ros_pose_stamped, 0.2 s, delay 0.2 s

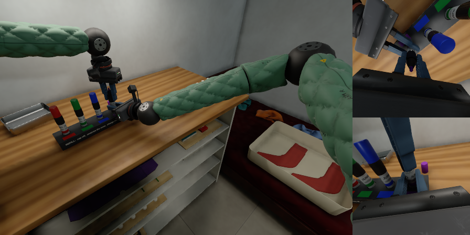R 747 264 57, 53 83 -18, 84 -54 0, 20. L 745 262 102, 0 0 -100, 17 98 0, 23. Base. Camera 149 2 436, 80 -1 -60, -1 -100 0
right_pose: {position: {x: 0.7468, y: 0.2640, z: 0.0573}, orientation: {x: -0.673, y: -0.369, z: -0.561, w: 0.310}}
right_gripper: {position: 0.0204}
left_pose: {position: {x: 0.7448, y: 0.2617, z: 0.1023}, orientation: {x: 0.088, y: 0.996, z: 0.002, w: 0.001}}
left_gripper: {position: 0.0233}
base: {forward: 0.0000, left: 0.0000, turn_left: 0.000}

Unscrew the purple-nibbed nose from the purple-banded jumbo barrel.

right_pose: {position: {x: 0.7468, y: 0.2644, z: 0.0574}, orientation: {x: -0.672, y: -0.369, z: -0.563, w: 0.310}}
right_gripper: {position: 0.0000}
left_pose: {position: {x: 0.7448, y: 0.2613, z: 0.1018}, orientation: {x: -0.364, y: 0.931, z: 0.001, w: 0.000}}
left_gripper: {position: 0.0000}
base: {forward: -0.0001, left: 0.0000, turn_left: 0.000}
